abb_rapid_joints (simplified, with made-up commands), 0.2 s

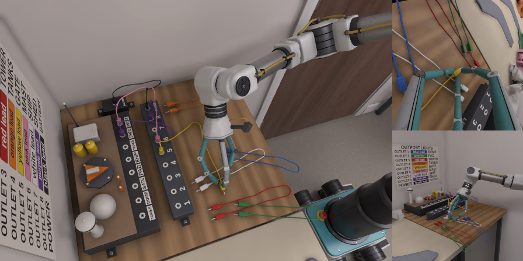R joints 25 41 -25 95 81 -81 -1, 555 -201 23, 6 63 -78, 90 30 31, 20, tips 0 -17 200, 14 8 199, -14 9 199. Torso joints 422. Base. Camera 756 39 802, -20 -47 -86, -95 32 5
MoveAbsJ [24.6,41.0,-25.1,95.0,80.6,-80.9,-1.4], v10, fine, tool0;
g_MoveTo 20.1;
Set_thumb [0.0,-16.6,199.6];
Set_index [14.4,8.1,199.4];
Set_middle [-13.8,8.6,199.2];
Set_torso [421.8];
Set_base [0.0,0.0,0.0];

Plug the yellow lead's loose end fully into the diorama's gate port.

MoveAbsJ [24.5,40.2,-25.8,94.4,79.7,-80.2,-1.5], v50, fine, tool0;
g_MoveTo 20.7;
Set_thumb [0.0,-15.9,199.3];
Set_index [13.8,8.2,199.5];
Set_middle [-14.0,8.4,199.2];
Set_base [-0.1,-0.1,0.0];
